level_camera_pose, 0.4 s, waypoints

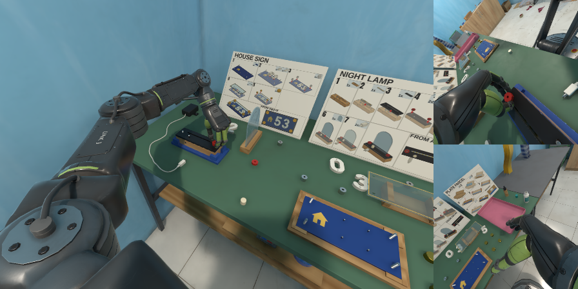R 473 200 -76, -6 65 76, 95 27 -17, 96, tips 15 -12 123, 21 106 124, 4 106 125, -13 107 122, -28 104 102. L -5 458 536, 1 100 1, -63 0 78, 18, tips 17 -30 124, 24 -63 126, 6 -62 126, -10 -43 56, -22 -41 51. Base. Head 39 41. Camera 1306, 0 66 75, 100 0 0
R618550231494565576595527483096t500500500i500500500m500500500r500500500l500500500 L499615384501600501437500578018t500500500i500500500m500500500r500500500l500500500 B500500500 E500500

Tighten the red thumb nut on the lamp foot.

L499615384501600500437500578037t499509500i500490500m500489500r500502504l501502504
